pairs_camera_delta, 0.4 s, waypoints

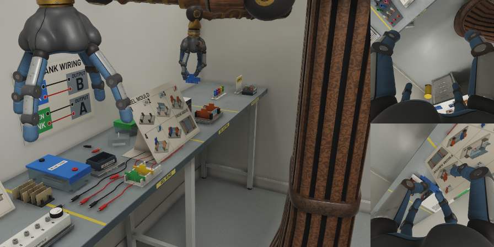R 34 -249 1776, -4 93 37, -88 -20 42, 24, tips 0 -19 178, 72 0 179, 0 25 181, -59 0 179. L -209 -25 657, 2 94 35, 27 -34 90, 195, tips 0 110 179, 110 0 179, 0 -110 179, -110 0 179. Base. Camera 702, -2 -94 -35

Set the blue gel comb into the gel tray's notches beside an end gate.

R: position x=+58 y=-31 z=+128 rotation rx=+0.7 ry=+0.2 rz=+0.6 grip=-15 thumb thumb_x=+0 thumb_y=+3 thumb_z=-1 index index_x=-1 index_y=+0 index_z=+0 middle middle_x=+0 middle_y=-7 middle_z=-3 ring ring_x=+1 ring_y=+0 ring_z=+0 | L: position x=+0 y=+0 z=+0 | base forward=+0 left=+0 turn_left=+0.0
